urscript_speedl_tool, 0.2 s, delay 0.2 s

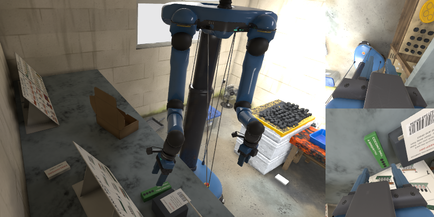R 35 793 680, -29 95 -14, 29 -5 -96, 66. L 489 803 822, 0 100 0, -82 1 -57, 36. Base. Camera 1739, 4 52 85, 100 -8 0

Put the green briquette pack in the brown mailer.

speedl(in_tool([0.002, 0.002, 0.005, -0.01, 0.01, -0.07]), a=5) # right
rq_move(77) # right
speedl(in_tool([0.000, 0.000, 0.000, 0.00, 0.00, 0.00]), a=5) # left
rq_move(157) # left
set_base([0.000, 0.000, 0.00])
